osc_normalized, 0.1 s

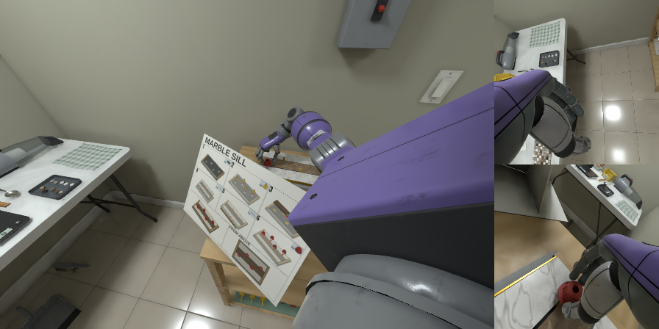R 440 -565 58, 0 0 -100, 69 72 0, 33, tips 15 23 124, 24 71 125, 6 71 125, -10 40 66. L 559 292 503, -37 21 -91, -79 44 42, 30, tips 15 -24 125, 23 -69 125, 6 -69 125, -10 -40 66. Base. Head -49 41. Camera 122 -63 549, 50 -56 -66, -75 -66 0

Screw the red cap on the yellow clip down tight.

[0.000, 0.000, 0.000, -0.001, 0.000, -0.043, 0.61, 0.000, -0.032, 0.000, 0.000, 0.026, 0.000, 0.000, 0.032, 0.000, 0.000, 0.000, 0.000, 0.000, 0.000, 0.000, 0.000, 0.000, 0.000, 0.38, 0.000, 0.000, 0.000, 0.000, 0.000, 0.000, 0.000, 0.000, 0.000, 0.000, 0.000, 0.000, 0.000, 0.000, 0.000, 0.000, 0.000]
